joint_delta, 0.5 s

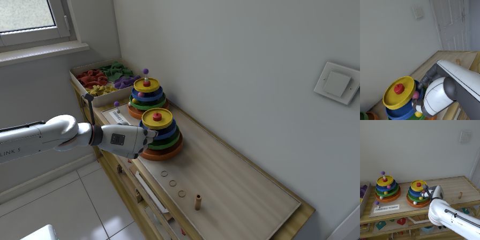R joints -27 -19 134 -89 41 154, 598 142 138, 72 42 -56, 50 -87 0, 18, tips 20 39 177, 22 96 178, 9 62 96, -14 59 86, -31 57 77. Torso joints 288. Base. Camera 315 -412 663, 50 62 -61, 79 -61 2

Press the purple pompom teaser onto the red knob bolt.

R432501497487644497500t501500500i500499500m499500505r500499506l500500505 B500500500
